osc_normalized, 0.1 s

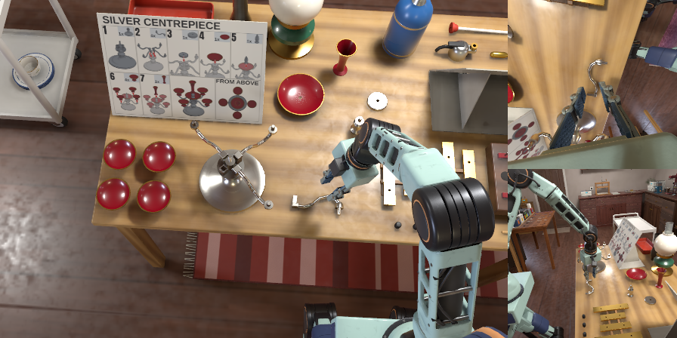R 417 165 111, -6 21 -98, -93 -36 -2, 34. Base. Camera -19 340 1381, 35 1 -94, 5 -100 1

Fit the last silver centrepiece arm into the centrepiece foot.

[0.002, -0.022, -0.015, 0.012, 0.018, -0.020, 0.50, 0.000, 0.000, 0.000]
